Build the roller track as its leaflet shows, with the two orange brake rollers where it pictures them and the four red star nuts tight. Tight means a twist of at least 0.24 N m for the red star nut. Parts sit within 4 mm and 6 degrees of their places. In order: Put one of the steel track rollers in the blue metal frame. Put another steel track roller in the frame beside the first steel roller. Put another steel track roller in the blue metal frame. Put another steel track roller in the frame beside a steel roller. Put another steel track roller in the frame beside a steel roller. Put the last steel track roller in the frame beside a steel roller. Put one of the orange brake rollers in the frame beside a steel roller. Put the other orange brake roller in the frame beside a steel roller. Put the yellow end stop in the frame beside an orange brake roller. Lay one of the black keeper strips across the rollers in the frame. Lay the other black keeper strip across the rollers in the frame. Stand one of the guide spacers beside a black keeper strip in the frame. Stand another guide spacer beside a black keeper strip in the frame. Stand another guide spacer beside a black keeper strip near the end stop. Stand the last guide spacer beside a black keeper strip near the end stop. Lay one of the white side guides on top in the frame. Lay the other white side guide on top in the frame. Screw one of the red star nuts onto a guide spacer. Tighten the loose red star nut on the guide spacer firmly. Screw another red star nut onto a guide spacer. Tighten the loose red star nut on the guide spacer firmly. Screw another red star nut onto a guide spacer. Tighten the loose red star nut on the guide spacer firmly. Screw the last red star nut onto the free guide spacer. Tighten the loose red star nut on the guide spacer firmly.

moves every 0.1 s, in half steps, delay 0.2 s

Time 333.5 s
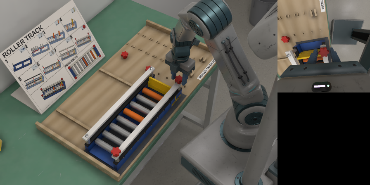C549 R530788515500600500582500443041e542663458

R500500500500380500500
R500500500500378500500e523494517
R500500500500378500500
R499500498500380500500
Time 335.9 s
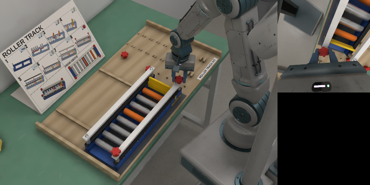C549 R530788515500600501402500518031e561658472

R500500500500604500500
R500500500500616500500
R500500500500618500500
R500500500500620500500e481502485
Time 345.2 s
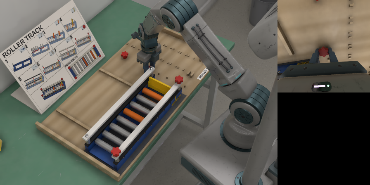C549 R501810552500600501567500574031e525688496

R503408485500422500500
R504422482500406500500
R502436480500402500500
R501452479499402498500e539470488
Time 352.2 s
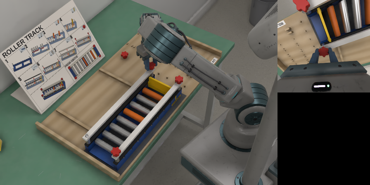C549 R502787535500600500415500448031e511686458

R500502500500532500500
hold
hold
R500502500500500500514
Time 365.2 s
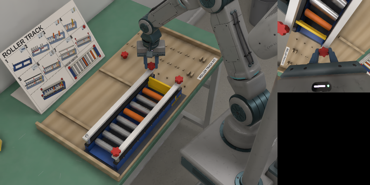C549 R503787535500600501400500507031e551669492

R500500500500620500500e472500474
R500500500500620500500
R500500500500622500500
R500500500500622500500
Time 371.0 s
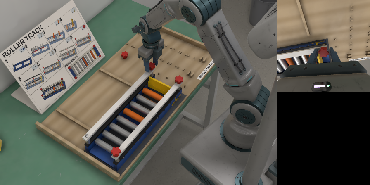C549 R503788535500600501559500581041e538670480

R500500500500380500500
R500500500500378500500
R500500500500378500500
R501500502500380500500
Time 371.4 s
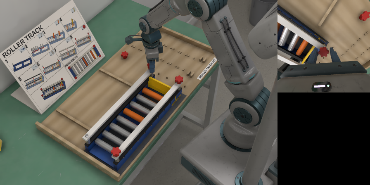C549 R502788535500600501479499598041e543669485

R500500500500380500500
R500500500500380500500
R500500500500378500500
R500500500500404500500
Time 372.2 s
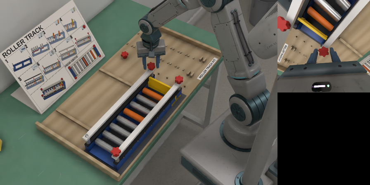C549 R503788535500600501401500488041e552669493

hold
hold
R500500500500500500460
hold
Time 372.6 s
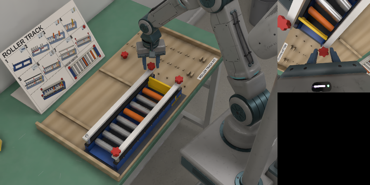C549 R503788535500600501401500488041e551669493

hold
hold
R500500500500526500500
R500500500500570500500
R500500500500604500500
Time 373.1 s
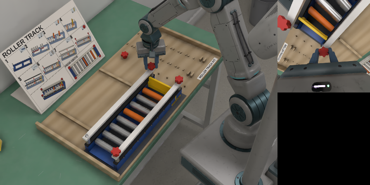C549 R503788535500600501401500487031e551669493

R500500500500616500500
R500500500500618500500
R500500500500620500500
R500500500500620500500
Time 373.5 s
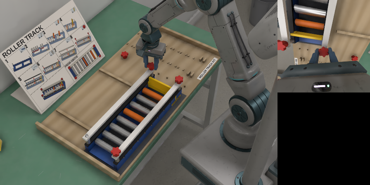C549 R503788535500600501411500546031e548669490

R500500500500618500500
R500500500500618500500e471502472
R498500501500618500500
R498500501500620500500
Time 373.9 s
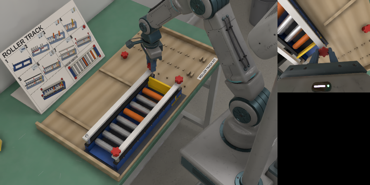C549 R503788535500600500473500596031e544669486

R498500501500620500500
R498500501500618500500
R498500501500618500500
R498500501500618500500
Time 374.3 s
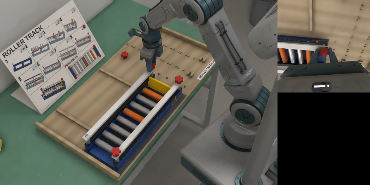C549 R503788535500600500544500590031e538670480

R500500503500620500500
R500500503500620500500
R501500502500620500500e464516470
R501500502500618500500
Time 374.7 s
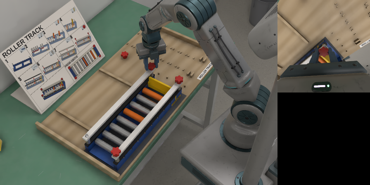C549 R503788535499600500598501520031e533671476

R501500502500618500500
R501500502499618498500
R501500502499620498500
R501500502500620500500
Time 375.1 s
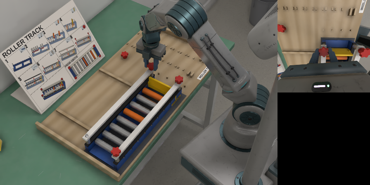C549 R502788535499600501581501442031e526674470

R501500502499620498500
R501500502499618498500e460532471
R501500502500618500500
R501500502500614500500
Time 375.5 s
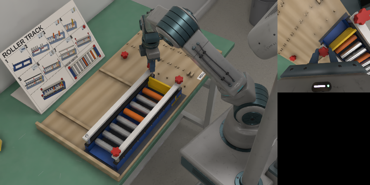C549 R502788535500600501512501401031e520678465

R500500500500604500500
R500500500500596500500
R500500500500594500500
R500500500500586500500e471532482
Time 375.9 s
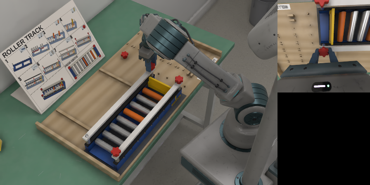C549 R502788535500600501439500421031e513685459

R500500500500570500500
R500500500500552500500
R500500500500536500500
R500500500500524500500
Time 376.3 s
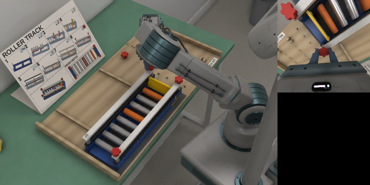C549 R502788535500600501407500462031e507690456

hold
hold
hold
R500500500500502500514
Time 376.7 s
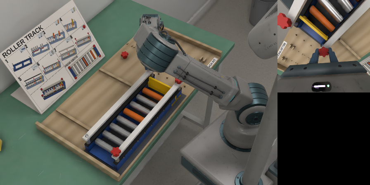C549 R502788535500600501401500483031e506692455

R500500500500502500510
hold
hold
R500484500500498500500
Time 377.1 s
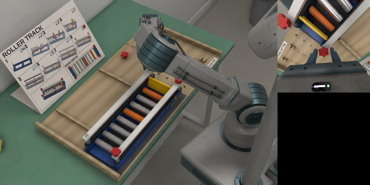C549 R502788535500600501401500484041e506692455

R500452500500494500500
R496440508500474500500
R489454519500440500500
R481480528498414501500e520482532
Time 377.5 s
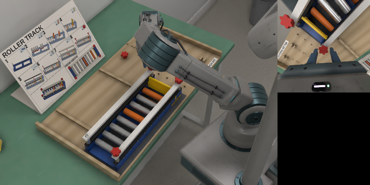C549 R502782535500600501402500481041e508690454

R479494532498404501500e516488541
R479504529500404500500
R479508529500404500500
R479512529500404500500
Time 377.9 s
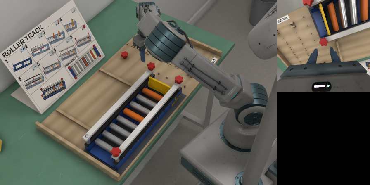C549 R499778540500600500428500431041e512686459

R480512530500404500500
R479514529501404502500
R479516529501404502500
R479516529500406500500
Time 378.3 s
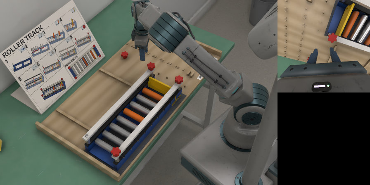C549 R495780546500600500486500401041e514684468

R479516529500406500500
R479516529500404500500e506510541
R479516529500404500500e505512539
R479516529500404500500e506514541
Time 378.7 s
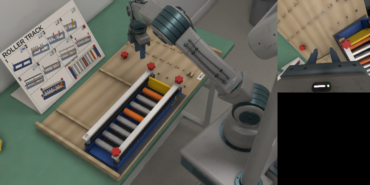C549 R491784552500600501550501413041e517685477

R479516529498404501500e507514542
R481516528498404501500
R479518529500404500500
R479518529501404502500
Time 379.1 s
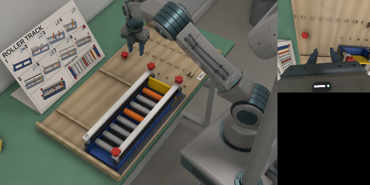C549 R487787558500600500593500463041e518688485

R479516529501404502500
R482516529500404500500
R479516529500404500500
R479516529500404500500
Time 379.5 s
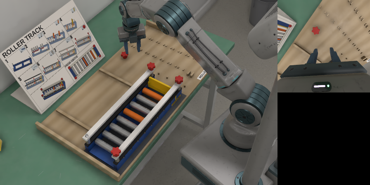C549 R483790563500600501598500520041e520691493

R479516529500404500500
R479518529500404500500
R479520529500404500500e505534536
R479520529498406501500e504538535
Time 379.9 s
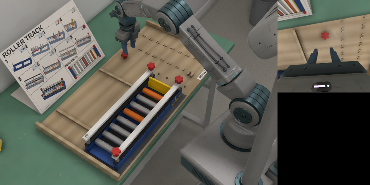C549 R479793569500600501564499576041e522696502

R481522528498406501500
R484526525501418502500
R488530520501436502500
R490524510501460502500
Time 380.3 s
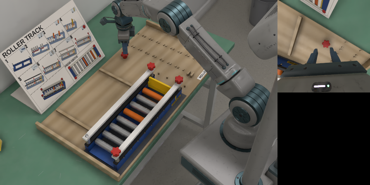C549 R474798575500600500496500600041e523704509

R496514505500482500500
hold
hold
hold
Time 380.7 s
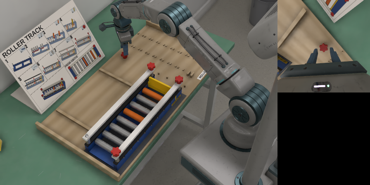C549 R473802577500600501472499596041e523709513

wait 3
R500518500500502500500
R500534500500504500500
R500544500
R500536500
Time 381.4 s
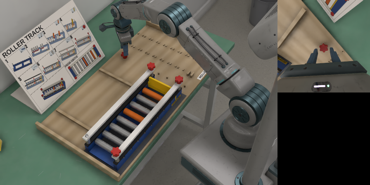C549 R473804577500600501473499596041e523709513

R500522500
hold
hold
R500498500500500500460
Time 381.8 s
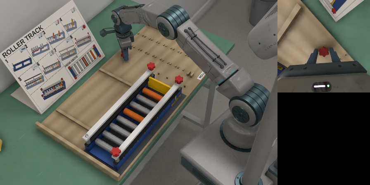C549 R473810577500600500474499597041e522713515

hold
hold
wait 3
R497474487500492500500
R493448468500478500500
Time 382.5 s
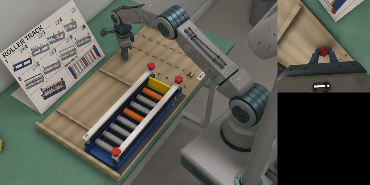C549 R473810577500600501474499597031e522714515

R484436437500458500500
R480448412500442500500
R476462397500430500500
R475468393500426500500
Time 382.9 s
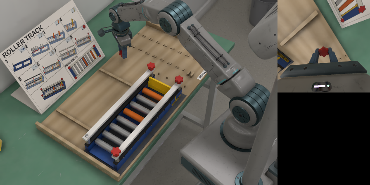C549 R471801569500600501456499590031e523706511

R474472391500426500500
R475474393499426498500
R474474391499426498500e504458454
R475472393500426500500
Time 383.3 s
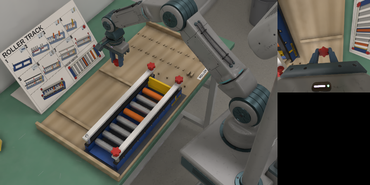C549 R465795548499600501418499557031e525693501

R474472391500426500500
R475472393500426500500
R474474391499426498500
R474474391497426500500
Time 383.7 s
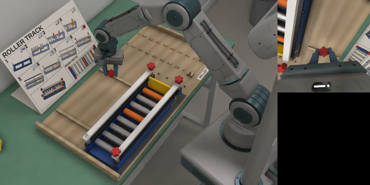C549 R460789526499600501400499508031e526685493

R474474391498426501500
R476472394500426500500
R475472393500426500500
R474474391499426498500
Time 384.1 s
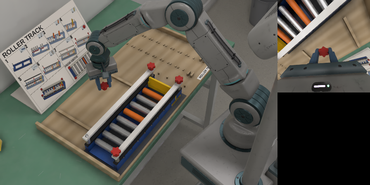C549 R454784505499600501409499458031e527680486

R474474391500428500500
R475474393500428500500
R475474393498426501500e487498470
R474474394497426500500
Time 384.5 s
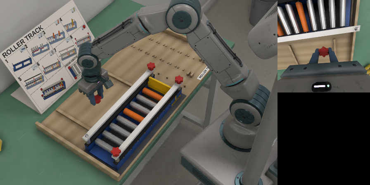C549 R449779483500600501442501419031e526678481

R474476394500428500500
R476480397500432500500
R482496418500446500500
R487510447498462501500
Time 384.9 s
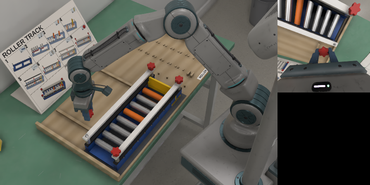C549 R444775464500600501483500402031e523678475

R494514476
R498504491498494501500
hold
hold
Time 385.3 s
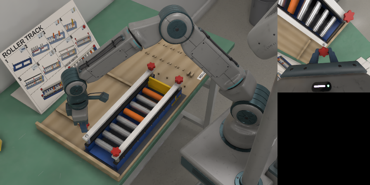C549 R441775452499600500511500401031e519681473

hold
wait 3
R500524500e489514509
R500544500e482524519
R500552500e481526518
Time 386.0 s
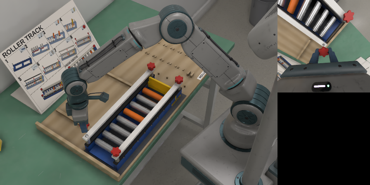C549 R441775452499600500512500401031e519681473

R500542503
R500532500
R500524500
R500512500
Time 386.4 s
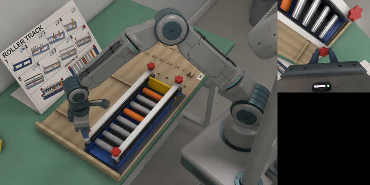C549 R441785452499600500512500401031e516685475

hold
R501502502500500500500
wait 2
R500502500500544500500
R500502500500588500500
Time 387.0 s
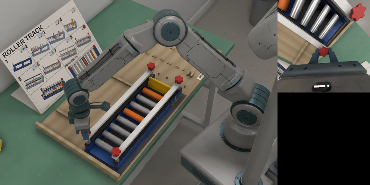C549 R441787452499600500512500401031e515686476

R500504500500614500500
R500502500500616500500
R500502500500616500500
R500502500500616500500
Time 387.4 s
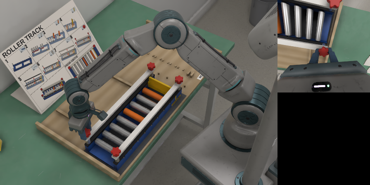C549 R441787452499600500465500406031e515685471

R500502500500616500500
R500502500500616500500
R500502500500616500500
R499502498500616500500
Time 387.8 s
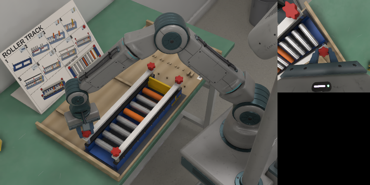C549 R441787452499600500405499469031e516682464

R499502498500614500500
R499502498500614500500e498498458
R497502500500614500500
R497502500500616500500
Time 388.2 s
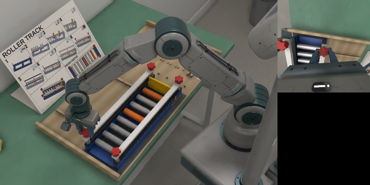C549 R441787452499600501411499546031e516681458

R497502500500616500500
R497502500500616500500
R497502500498616501500
R497502500500616500500
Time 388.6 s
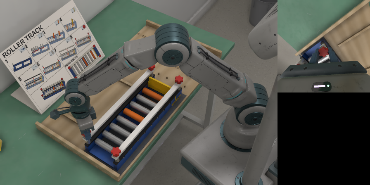C549 R442787452500600501471499596031e516681450

R497502500500614500500
R498502501500614500500e498506458
R498502501500616500500
R498502501500616500500
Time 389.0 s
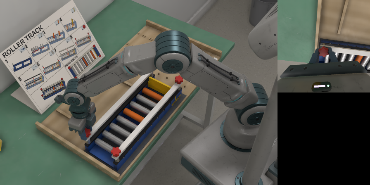C549 R442787452500600500548500588031e516681443

R498502501500616500500
R498502501500616500500
R498502501500616500500
R498502501500614500500
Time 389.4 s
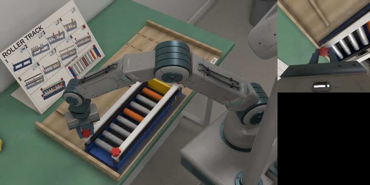C549 R441787451500600500596500527031e515683436

R500502503500614500500
R500502503500616500500
R500502503500616500500e497520457
R501502502500616500500
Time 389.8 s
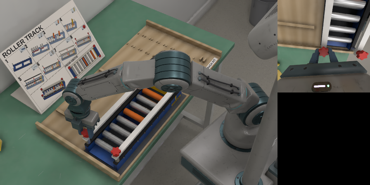C549 R441787451499600500587500450031e515685429

R501502502502614499500
R501502502502614499500
R501500502500616500500
R501500502500608500500
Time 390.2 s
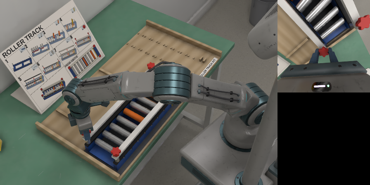C549 R441787452499600500525500403031e514689421

R501500502502572499500
hold
hold
hold
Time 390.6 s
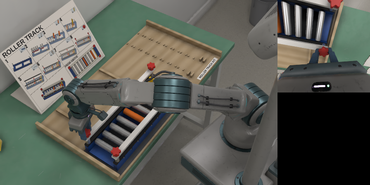C549 R441787452499600500464500407031e514693415

R501500502500500500515
R501500502500500500510
hold
hold
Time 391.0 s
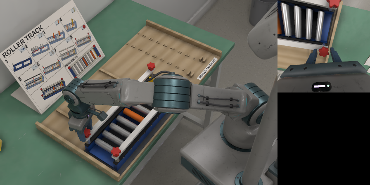C549 R441787452499600500464500407046e514693415

R502500499500474500500
R500500500500430500500
R500500500500394500500
R500500500500380500500e502482532
